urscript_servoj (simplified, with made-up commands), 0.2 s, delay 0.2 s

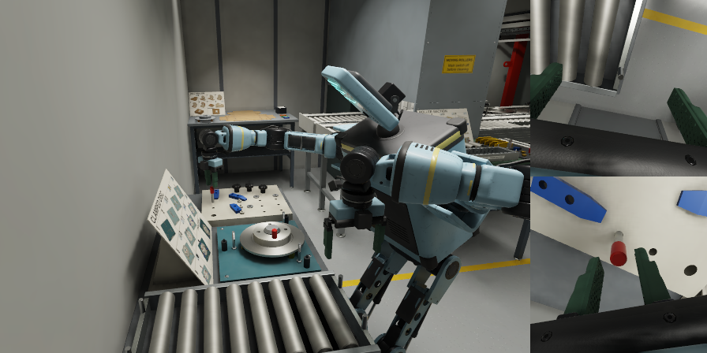R joints 114 59 -83 59 86 -96 -27, 560 -554 93, 0 -1 -100, -44 90 0, 34. L joints 151 55 -111 113 -68 91 -50, 438 280 199, 0 0 -100, -97 23 0, 110. Torso joints 428. Base. Camera 886 806 622, -37 -86 -34, -92 40 -1
right: servoj([1.9857, 1.0286, -1.4498, 1.0263, 1.5026, -1.6684, -0.4630])
right: rq_move(177)
left: servoj([2.6330, 0.9643, -1.9450, 1.9662, -1.1858, 1.5951, -0.8652])
left: rq_move(0)
set_torso([0.428])
set_base([0.000, 0.000, 0.0000])

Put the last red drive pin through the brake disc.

right: servoj([1.9386, 1.0327, -1.4461, 1.0336, 1.5017, -1.6235, -0.4592])
set_base([0.000, 0.000, -0.0001])
